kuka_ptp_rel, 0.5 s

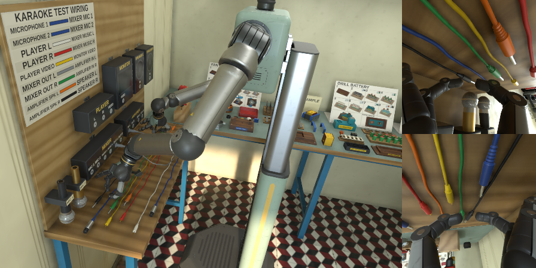R joints 22 17 -48 73 -6 -88 37, 532 -219 32, 16 -46 -87, 98 19 8, 21, tips 0 -20 129, 23 101 131, 0 18 130, -23 102 129. L joints 20 42 -56 86 -19 -68 30, 519 351 28, 36 40 -84, -75 66 -1, 20, tips 0 20 129, 23 -103 129, 0 -18 131, -23 -103 129. Torso joints 935. Base. Camera 12 1140 821, 17 -86 -48, -97 -24 9

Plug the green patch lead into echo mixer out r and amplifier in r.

R: PTP_REL {A1 0.02, A2 -0.02, A3 0.01, A4 -0.05, A5 0.00, A6 0.01, A7 -0.01}
R: GRIP(21.1)
L: PTP_REL {A1 2.06, A2 0.63, A3 -2.13, A4 -3.59, A5 2.45, A6 6.59, A7 -2.14}
L: GRIP(20.2)
